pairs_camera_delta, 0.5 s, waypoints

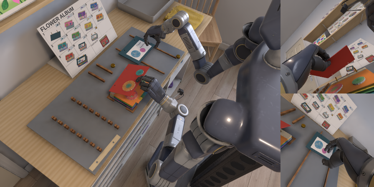R 63 -269 1169, -8 56 83, -84 -48 25, 30, tips 15 24 124, 23 69 125, 7 69 125, -10 40 66, -22 39 59. L -3 -60 999, -83 -30 47, 16 68 72, 0, tips 15 -42 123, 21 -53 125, 5 -51 125, -10 -43 56, -22 -42 51. Base. Camera 941, 7 -56 -83

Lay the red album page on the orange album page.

R: position x=+0 y=+0 z=+0 thumb thumb_x=+0 thumb_y=+1 thumb_z=+0 index index_x=+0 index_y=+0 index_z=+0 middle middle_x=+0 middle_y=+0 middle_z=+1 ring ring_x=+0 ring_y=+0 ring_z=+0 little little_x=+0 little_y=+0 little_z=+0 | L: position x=+12 y=+8 z=+16 rotation rx=+4.5 ry=-5.8 rz=+4.4 grip=+1 thumb thumb_x=+1 thumb_y=-33 thumb_z=-18 index index_x=-2 index_y=+17 index_z=-9 middle middle_x=+0 middle_y=+18 middle_z=-12 ring ring_x=+0 ring_y=+0 ring_z=+0 little little_x=+0 little_y=+0 little_z=+0 | base forward=+0 left=+0 turn_left=+0.0
